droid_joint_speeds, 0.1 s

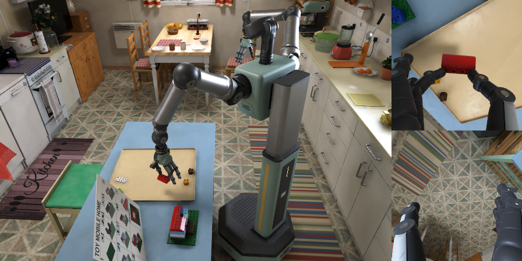R joints -29 138 29 95 -75 40 35, 528 -390 396, 0 0 -100, 0 100 0, 126, tips 0 -75 145, 23 74 147, 0 74 147, -23 74 147. L joints 14 128 -76 120 -25 9 -67, 173 613 125, 1 0 -100, 95 30 0, 37, tips 0 28 145, 23 -78 145, 0 -27 146, -23 -78 145. Torso joints 785. Base. Camera -769 1164 1112, 64 -52 -56, -65 -76 -3

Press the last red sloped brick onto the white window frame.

[0.00, 0.00, 0.00, 0.00, 0.00, 0.00, 0.00, 0.00, 0.000, 0.000, 0.000, 0.000, 0.000, 0.000, 0.000, 0.000, 0.000, 0.000, 0.000, 0.000, 0.25, 0.17, -0.45, -0.01, 0.07, 0.09, 1.10, 0.82, 0.000, 0.000, 0.000, 0.000, 0.000, 0.000, 0.000, 0.000, 0.000, 0.000, 0.000, 0.000, 0.000, 0.000, 0.000, 0.00]
